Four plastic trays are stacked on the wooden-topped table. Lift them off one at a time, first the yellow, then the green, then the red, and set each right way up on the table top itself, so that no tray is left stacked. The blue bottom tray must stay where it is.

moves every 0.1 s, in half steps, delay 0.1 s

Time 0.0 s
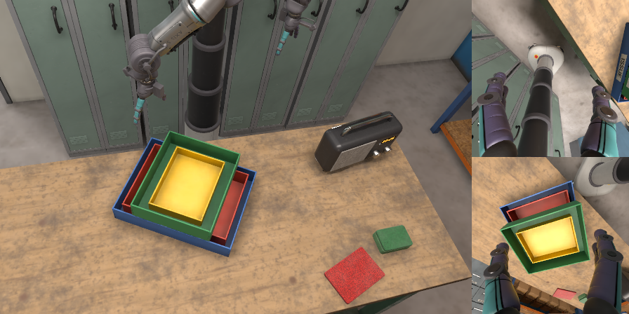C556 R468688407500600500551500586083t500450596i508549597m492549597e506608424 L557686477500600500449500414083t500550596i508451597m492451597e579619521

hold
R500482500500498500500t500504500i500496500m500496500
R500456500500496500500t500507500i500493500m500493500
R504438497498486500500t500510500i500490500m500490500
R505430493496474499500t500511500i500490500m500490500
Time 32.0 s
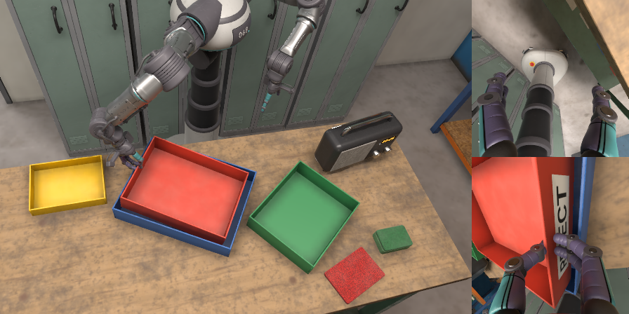C556 R458740399547587485417550526001t500496596i508508595m492508595e477667421 L557749476500600500449500414083t500550596i508451597m492451597e579681521

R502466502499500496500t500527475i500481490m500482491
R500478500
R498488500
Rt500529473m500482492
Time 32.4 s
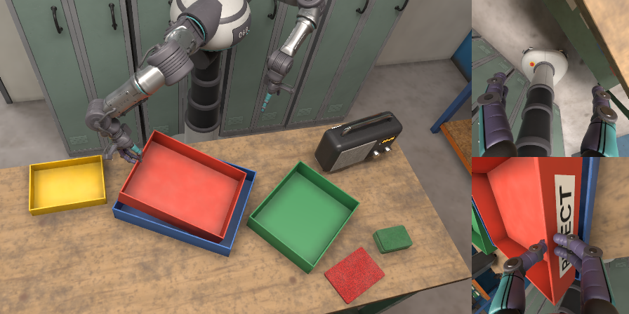C556 R458733399548586485418551526003t500494597i508509595m492508595e480664423 L557749476500600500449500414083t500550596i508451597m492451597e579681521

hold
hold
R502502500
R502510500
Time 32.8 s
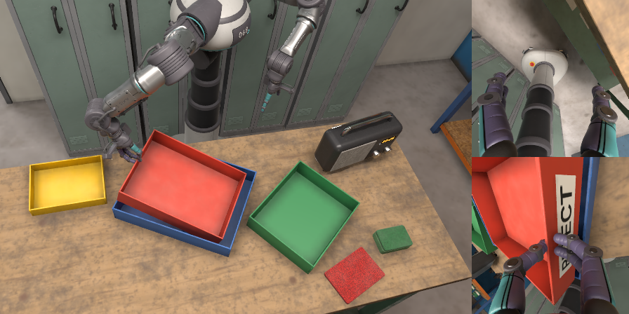C556 R458732399548586485418551526003t500494597i508509595m492509595e480664423 L557749476500600500449500414083t500550596i508451597m492451597e579681521

R504518499500500502500
R506526499501500506500
R508534499504500512500
R506538499507500517500
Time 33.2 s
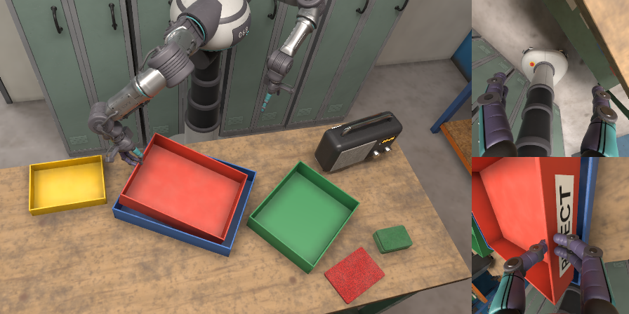C556 R459736398546587485417549526003t500494596i508509595m492508595e480665422 L557749476500600500449500414083t500550596i508451597m492451597e579681521

R508538499507500521500t500528472i500481491
R508538499507500523500
R506532499507500523500
R504524499505500521500t500525475i500480490m500481491
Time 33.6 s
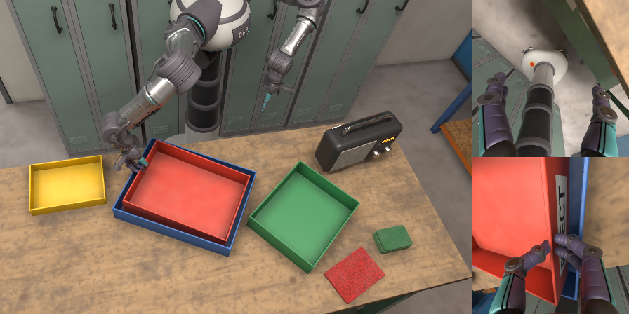C556 R460746398531595491410532529000t500498594i508509596m492509595e485669420 L557749476500600500449500414083t500550596i508451597m492451597e579681521

R502518500504500516500
R502510500503500510500
R502504500
R500500500500500502500t500524477i500479489m500480490
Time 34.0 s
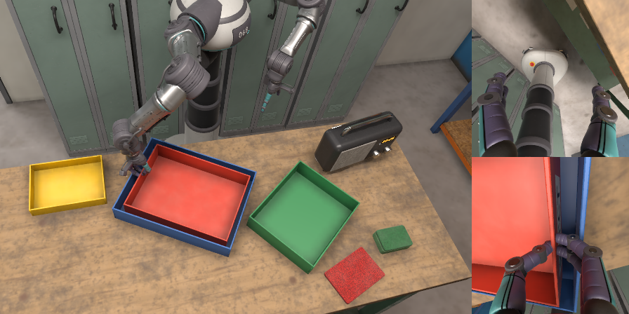C556 R461750398518598494406519529000t500499593i508509596m492509596e490671420 L557749476500600500449500414083t500550596i508451597m492451597e579681521

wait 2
R500500500500500500500t500519484i500484492m500484493
Rt500507496i500494498m500494498
Rt500499500i500500501m500500501
R500500502500500500500i500501500m500501500
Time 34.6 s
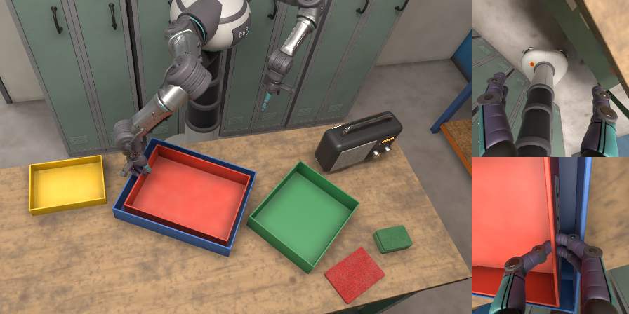C556 R461750398517598495406518530000t500498594i508509596m492509596e491672420 L557749477500600500449500414083t500550596i508451597m492451597e579681521

Rm500501500
R500500500t500500499i500501499m500501499
Rt500498499i500503500m500503500
Ri500504500m500504500
hold
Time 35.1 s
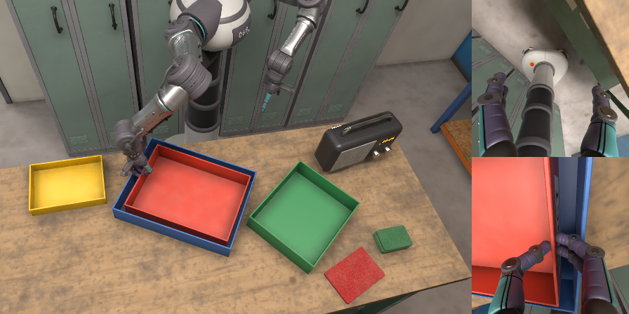C556 R461750398517598495406518530004t500495594i508511596m492511596e491671420 L557749477500600500449500414083t500550596i508451597m492451597e579681521

Ri500504500
R498496500i500504501m500504501e494492503
R498476500i500504501
R498454502i500504501
R506446501500506500500t500496501i500501500m500501500
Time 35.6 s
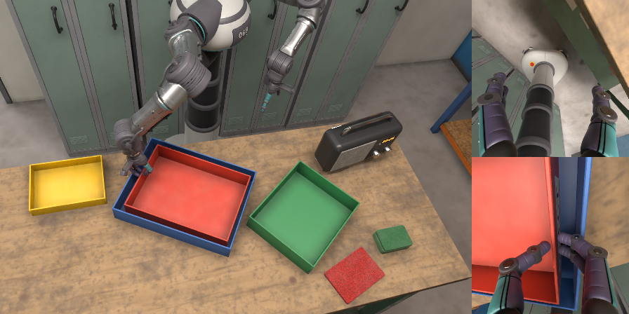C556 R461748398517598495406518530008t500495593i508514596m492514596e491670420 L557749476500600500449500414083t500550596i508451597m492451597e579681521

R514452502502512502500t500494502i500499500m500499500
R523468505505522503500t500494502i500497500m500498500
R533482507507532503500t500495502
R537490507508536503500
